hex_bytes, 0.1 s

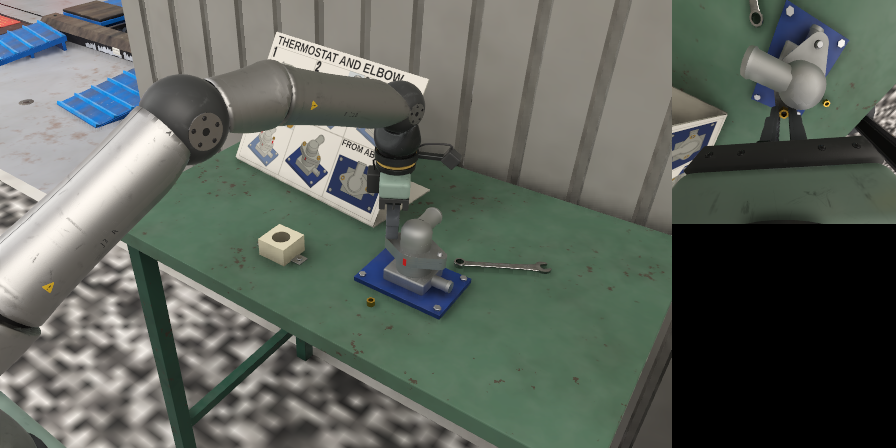R 95 608 865, 0 100 0, -10 0 -99, 12. Base. Camera 704, 0 57 82, 100 0 0

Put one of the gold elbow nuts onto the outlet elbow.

8008008007FF800A40F8C800800800
